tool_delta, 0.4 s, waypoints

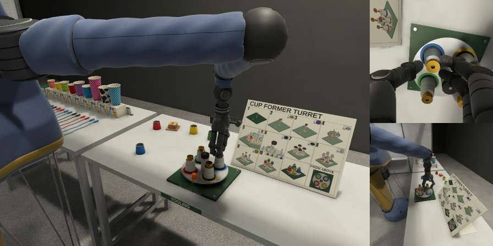R 146 582 1015, 0 100 0, -49 0 -87, 31, tips 0 -27 176, 15 26 178, -15 26 178. Base. Camera 710, -1 40 91, 100 2 0

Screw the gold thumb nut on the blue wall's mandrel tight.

R497501501500500411501t500500500i500500500m500500500 B500500500
